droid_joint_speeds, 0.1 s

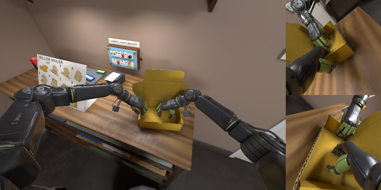R joints 60 22 -68 69 89 -63 -51, 530 -34 18, 1 1 -100, 8 100 1, 47, tips 15 16 125, 21 78 125, 4 78 125, -13 78 121, -27 80 109. L joints 77 42 -99 84 115 -40 -60, 512 125 29, 9 -6 -99, -13 99 -7, 4, tips 15 -46 122, 21 -64 126, 4 -66 124, -13 -67 121, -28 -67 110. Torso joints 453. Base. Head 12 43. Camera 101 18 587, 71 14 -69, 20 -98 0

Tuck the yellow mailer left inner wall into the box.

[0.00, 0.00, 0.00, -0.01, 0.00, 0.00, 0.00, 0.66, 0.000, 0.000, 0.000, 0.000, 0.000, 0.000, 0.000, 0.000, 0.000, 0.000, 0.000, 0.000, 0.000, 0.000, 0.000, 0.19, -0.19, -0.26, -0.03, -0.31, -0.01, 0.42, 0.99, 0.000, 0.000, 0.000, 0.000, 0.000, 0.000, 0.000, 0.000, 0.000, 0.000, 0.000, 0.000, 0.000, 0.000, 0.000, -0.001, 0.000, 0.000, 0.00, 0.00, 0.00]
